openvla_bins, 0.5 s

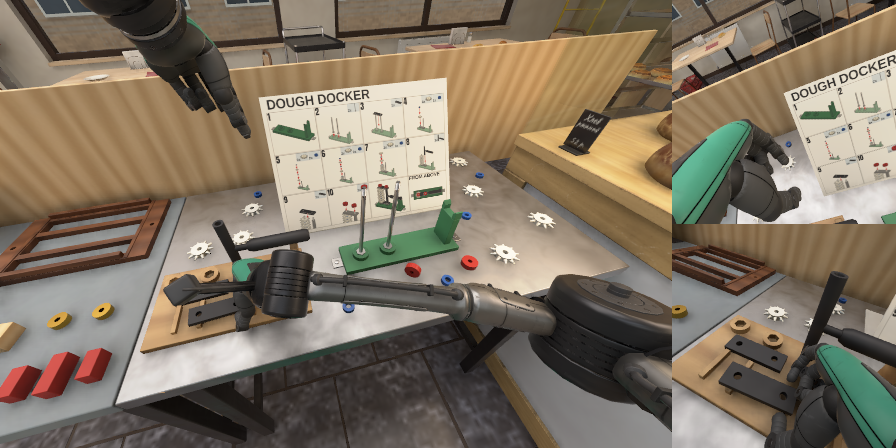R -178 148 436, -38 77 52, -36 -64 68, 24, tips 16 20 106, 16 74 108, 6 44 74, -10 40 66, -21 39 60. L -138 -149 354, 28 62 73, 37 63 -68, 17, tips 15 -25 124, 15 -70 126, 6 -43 74, -10 -40 66, -21 -39 59. Base. Head 8 28. Camera 412, -4 -72 -69

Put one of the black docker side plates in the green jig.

128 128 128 128 128 128 0 129 135 128 129 120 128 128 128 128 128 128 128 128 128 128 128 128 128 128 128 128 45 128 128 128 128 128 128 128 128 128 128 128 128 128 128 128 128 128 128 128 128
